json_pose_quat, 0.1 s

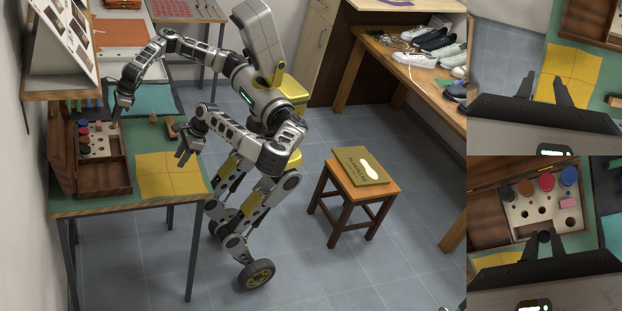R 547 -238 935, 33 -6 -94, -17 -99 0, 22. L 419 121 985, 37 -6 -93, -17 -99 0, 38. Base. Camera 875 1111 1965, -43 -63 -65, -88 45 14
{"right": {"position": [0.547, -0.238, 0.935], "rotation": [0.016, 0.982, -0.085, 0.169], "gripper": 0.022}, "left": {"position": [0.419, 0.121, 0.985], "rotation": [0.014, 0.978, -0.083, 0.191], "gripper": 0.038}, "base": [0.000, 0.000, 0.000]}

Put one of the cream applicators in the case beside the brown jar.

{"right": {"position": [0.593, -0.245, 0.921], "rotation": [0.017, 0.981, -0.085, 0.174], "gripper": 0.018}}
